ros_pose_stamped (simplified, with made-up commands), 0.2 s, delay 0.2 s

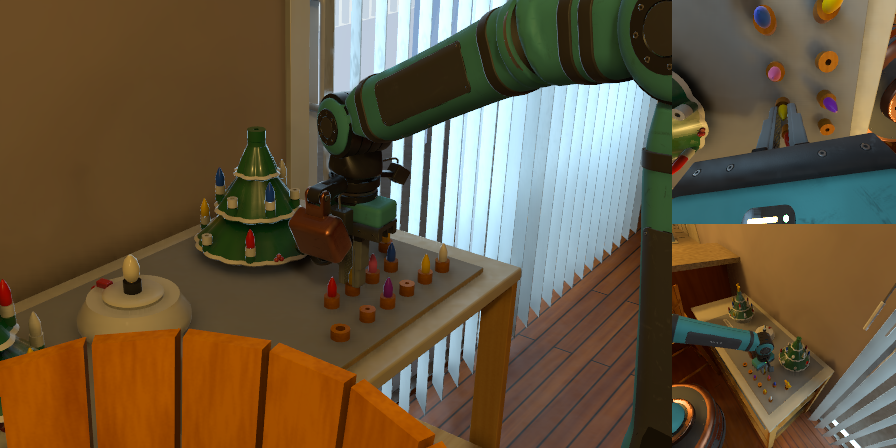R 635 -47 38, 0 0 -100, -95 -33 0, 12. Camera -260 656 613, 73 -55 -40, -59 -80 2
pose: {position: {x: 0.6346, y: -0.0467, z: 0.0384}, orientation: {x: 0.814, y: -0.581, z: 0.000, w: 0.001}}
gripper: {position: 0.0118}

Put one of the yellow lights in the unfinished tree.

pose: {position: {x: 0.6592, y: -0.0359, z: 0.0784}, orientation: {x: 0.814, y: -0.581, z: 0.001, w: 0.000}}
gripper: {position: 0.0088}
